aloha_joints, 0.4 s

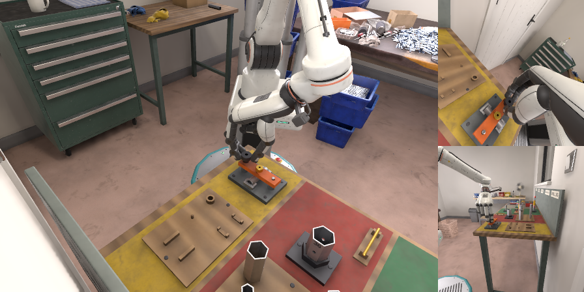R joints -14 16 103 -63 100 100, 542 -9 73, 0 -1 -100, -28 -96 1, 19, tips 21 46 176, 33 87 178, 8 85 176, -14 58 85, -30 57 77. Torso joints 430. Base. Camera 1096 -1 556, -76 -12 -64, -17 99 2
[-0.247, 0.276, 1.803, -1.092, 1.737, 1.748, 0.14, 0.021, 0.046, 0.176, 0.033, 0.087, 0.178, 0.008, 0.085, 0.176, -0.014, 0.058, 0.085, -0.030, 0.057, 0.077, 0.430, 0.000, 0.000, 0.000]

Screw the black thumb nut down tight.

[-0.115, 0.509, 1.467, -1.015, 2.237, 2.013, 0.03, 0.025, 0.076, 0.165, 0.031, 0.071, 0.172, 0.008, 0.072, 0.171, -0.015, 0.059, 0.081, -0.030, 0.059, 0.073, 0.430, 0.000, 0.000, 0.000]
